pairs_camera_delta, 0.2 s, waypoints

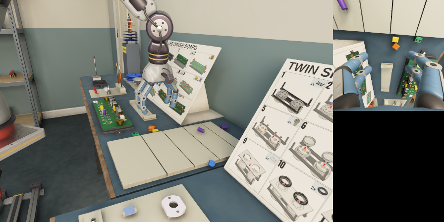R -34 -21 738, -6 86 50, -87 20 -45, 87, tips 18 -54 147, 18 50 147, -18 50 147, -18 -50 147. Base. Camera 339, 0 -93 -37

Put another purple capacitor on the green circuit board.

position x=+38 y=+5 z=-16 rotation rx=-2.6 ry=-3.0 rz=-2.7 grip=-16 thumb thumb_x=+0 thumb_y=+8 thumb_z=+0 index index_x=+0 index_y=-11 index_z=-7 middle middle_x=+0 middle_y=-11 middle_z=-7 ring ring_x=+0 ring_y=+11 ring_z=-7 | base forward=+0 left=+0 turn_left=+0.0
